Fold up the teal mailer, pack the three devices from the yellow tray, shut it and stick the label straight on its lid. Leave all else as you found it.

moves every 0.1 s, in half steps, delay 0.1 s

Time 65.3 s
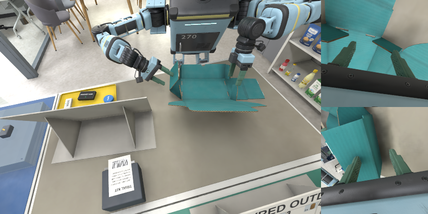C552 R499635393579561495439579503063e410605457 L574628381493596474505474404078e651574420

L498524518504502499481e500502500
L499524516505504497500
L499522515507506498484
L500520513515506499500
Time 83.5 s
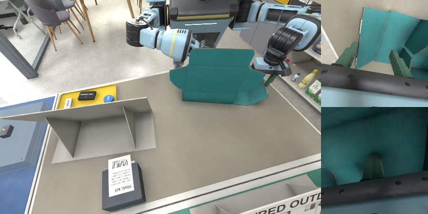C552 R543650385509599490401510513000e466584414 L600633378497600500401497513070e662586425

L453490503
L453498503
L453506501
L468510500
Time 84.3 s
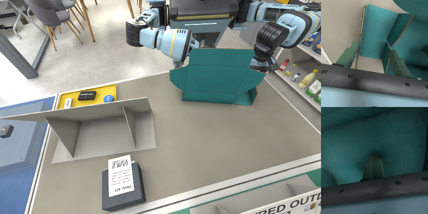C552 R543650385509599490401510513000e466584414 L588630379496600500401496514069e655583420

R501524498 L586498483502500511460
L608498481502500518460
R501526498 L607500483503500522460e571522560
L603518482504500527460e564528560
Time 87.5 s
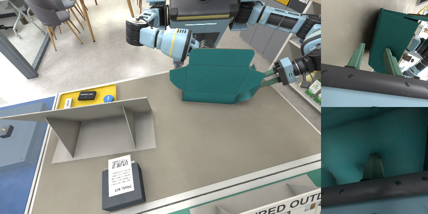C552 R543650385509599490401511513000e466583414 L600630377422562511439421508049e677603440

hold
hold
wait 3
L500504494
hold
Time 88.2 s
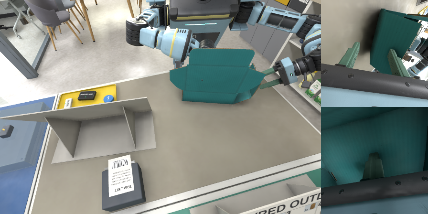C552 R543650385509599490401511513000e466583414 L600630377422562511439421509063e678603440

L501504496
hold
hold
R501522498 L466508501e496496494
R501520498 L432512507e487498483
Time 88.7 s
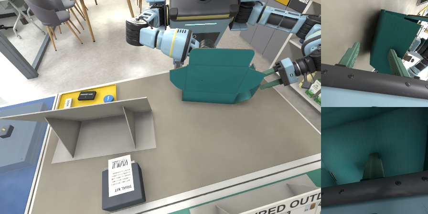C552 R543650385509599490401511513000e466583414 L600630377422562511439421509063e677603440

L417514508e479500474
L419512509
L423494508499500491500
L430480508498500480503
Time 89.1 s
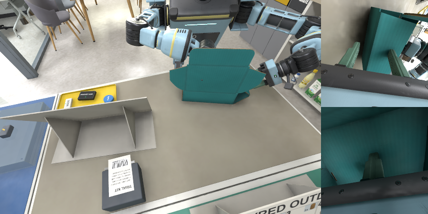C552 R543650385509599490401510513000e466583414 L582632379422562511438422508063e672602433

L443484506496500473500
L459496503494500468497
L477506501490500467500
L490510499488498466500
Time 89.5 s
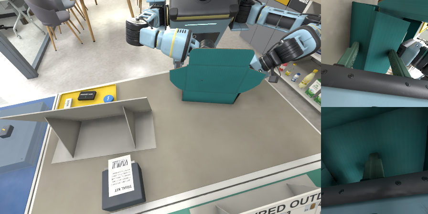C552 R543650385509599490401510513000e466583414 L572629381435575509425434510062e665597426

L496514499488498466500e472456482
L496514499487498464496
L497514497484496465500
L497514497484496467500
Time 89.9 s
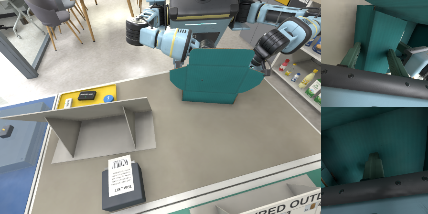C552 R543650385509599490401510513000e466583414 L570632381460592498409461514058e657586421

L497516495482496466500
L497518495482496466488
L503522491477496467500
L501528485471498473484
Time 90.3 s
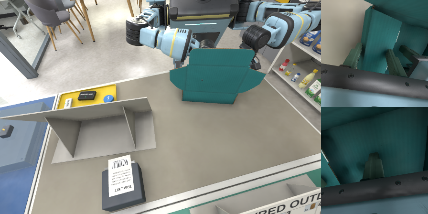C552 R543650385509599490401510513000e466583414 L571634380483597485402485514048e651580419

L506530481469498485500
L500528481468500502490
L505526480468500506490e524506510
L504524482471500505482
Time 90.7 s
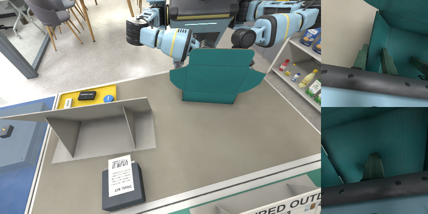C552 R543650385509599490401510513000e466583414 L573638377495591460401500514025e650578419

L508522484480500504500
L502520488488500504500
L499520489
hold
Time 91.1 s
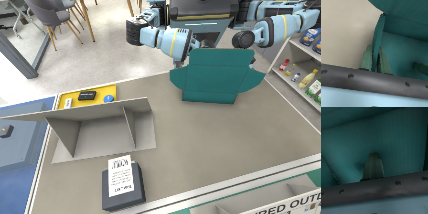C552 R543650385509599490401510513000e466583414 L575639376492585448401500514011e653579420

L499524491
L499528491
L498532493
L499534496
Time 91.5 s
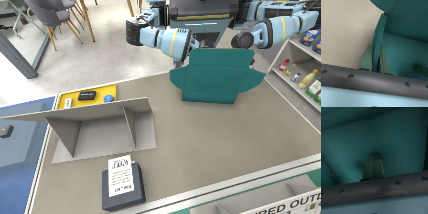C552 R543650385509599490401510513000e466583414 L575641375493584447401500514011e653580420

L499536497
L499538497
L499538497
L499540497
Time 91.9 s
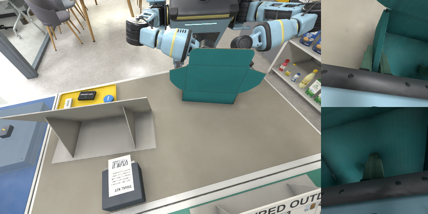C552 R543650385509599490401510513000e466583414 L575644375493584447401500514010e653582419

L499542497
L499544497500502500500
L499544496
L499544496
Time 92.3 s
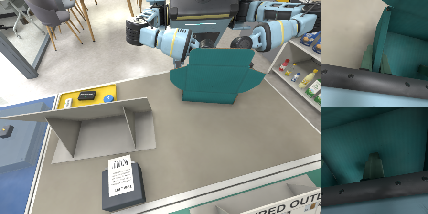C552 R543650385509599489401511513000e466583414 L575645375493585448401500513010e652582419

hold
hold
L499526496
L500510494
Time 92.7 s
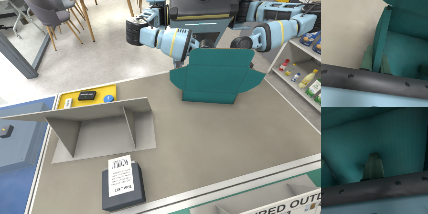C552 R543650385509599489401511513000e466583414 L575645375493586449401500514010e652582419

L500500494
L500496494
L500502494
L499510496
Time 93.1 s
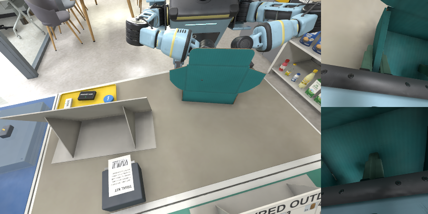C552 R543650385509599490401510513000e466583414 L575644375493586449401500514009e653582419

L499518496
L499526496
L499534496
L501538496
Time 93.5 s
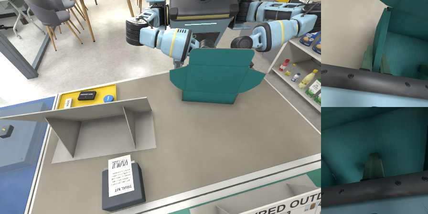C552 R543650385509599490401511513000e466583414 L575645375493585448401500514010e653583419

L501542496
L501544496
L501544496
hold
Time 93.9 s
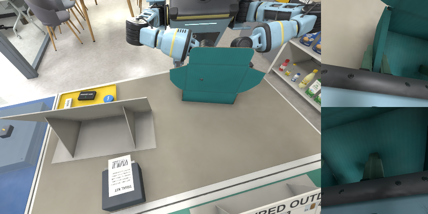C552 R543650385509599489401511513000e466583414 L575645375493586449401500514010e653583419

hold
hold
R500474500501510496500 L499520496e498502499
R497428503502520494500 L497502495
